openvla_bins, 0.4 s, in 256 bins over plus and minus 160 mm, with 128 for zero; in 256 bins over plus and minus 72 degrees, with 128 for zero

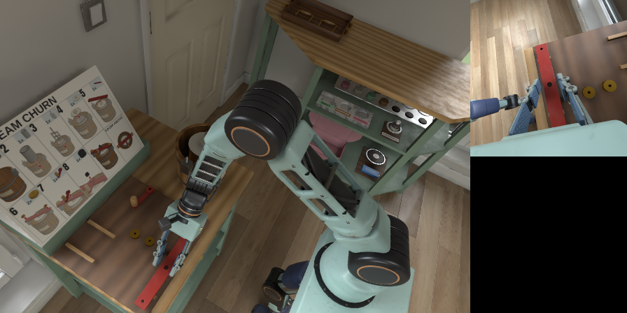R -189 294 878, -39 86 34, -87 -46 17, 43. Base. Camera 1749, 16 -60 -78

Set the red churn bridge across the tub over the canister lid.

127 134 136 128 128 128 79 128 128 128
